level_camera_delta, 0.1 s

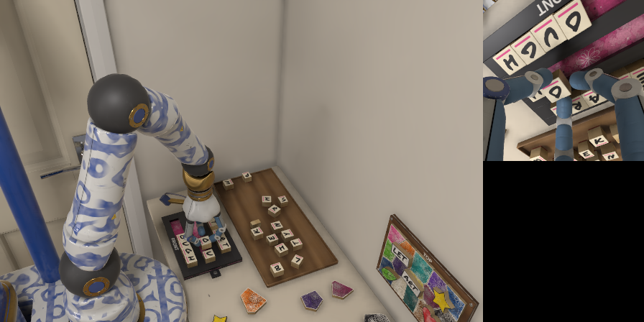R -107 884 812, -1 100 0, 63 0 77, 24, tips 0 -21 146, 14 8 144, -18 12 146. Camera 934, -1 62 79, 100 1 0

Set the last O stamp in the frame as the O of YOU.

R500504499500500500485t500504499i500500500m504495497
